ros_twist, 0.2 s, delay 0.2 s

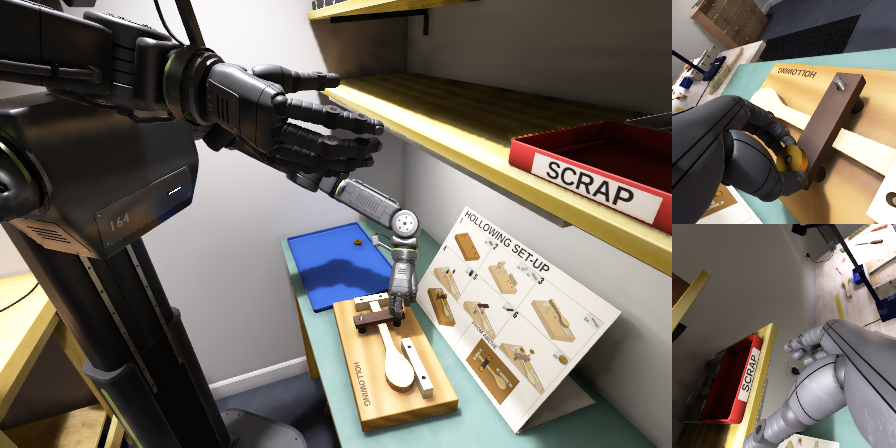R 517 -79 645, 74 65 -16, 59 -75 -30, 81, tips 13 -10 103, 18 89 104, 3 90 105, -11 90 102, -24 88 86. L 493 254 100, 1 0 -100, -9 100 0, 23, tips 14 -23 104, 20 -58 105, 5 -57 105, -8 -34 49, -18 -34 45. Base. Camera 619 -371 703, -34 80 -49, 93 35 -8

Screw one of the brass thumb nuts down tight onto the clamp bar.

right_twist: {linear: {x: -0.002, y: -0.002, z: 0.001}, angular: {x: 0.00, y: 0.00, z: 0.00}}
right_gripper: {position: 0.081}
right_thumb: {thumb_x: 0.000, thumb_y: 0.000, thumb_z: 0.000}
right_index: {index_x: 0.000, index_y: 0.000, index_z: 0.000}
right_middle: {middle_x: 0.000, middle_y: 0.000, middle_z: 0.000}
right_ring: {ring_x: 0.000, ring_y: 0.000, ring_z: 0.000}
right_little: {little_x: 0.000, little_y: 0.000, little_z: 0.000}
left_twist: {linear: {x: -0.002, y: -0.002, z: 0.000}, angular: {x: 0.00, y: 0.00, z: 0.06}}
left_gripper: {position: 0.007}
left_thumb: {thumb_x: 0.000, thumb_y: 0.000, thumb_z: 0.000}
left_index: {index_x: 0.000, index_y: 0.000, index_z: 0.000}
left_middle: {middle_x: 0.000, middle_y: 0.000, middle_z: 0.000}
left_ring: {ring_x: 0.000, ring_y: -0.004, ring_z: -0.006}
left_little: {little_x: 0.000, little_y: 0.000, little_z: 0.000}
cmd_vel: {linear: {x: 0.000, y: 0.000}, angular: {z: 0.00}}
